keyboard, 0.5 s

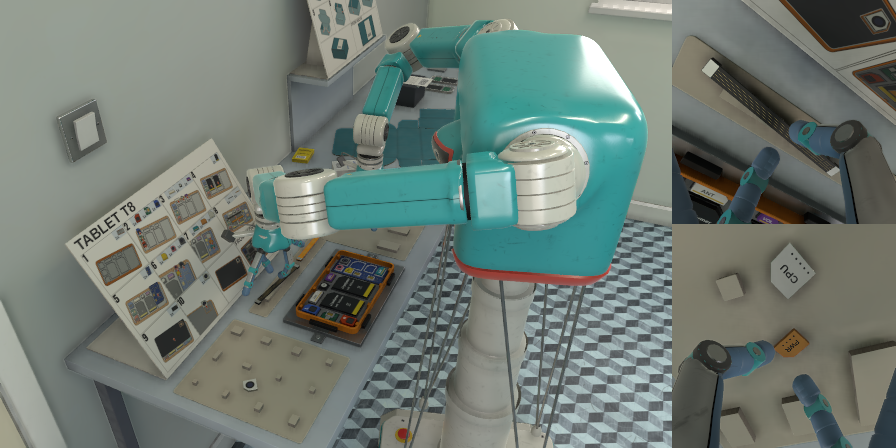R 70 798 1209, 0 100 0, 100 0 8, 23, tips 0 -18 123, 96 0 108, 0 18 123, -96 0 108. L -139 795 972, 1 100 0, -84 1 54, 15, tips 0 14 123, 96 0 109, 0 -14 123, -95 0 110. Base. Camera 837, -1 57 82, 100 1 0

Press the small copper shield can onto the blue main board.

R> d3 f18 w5
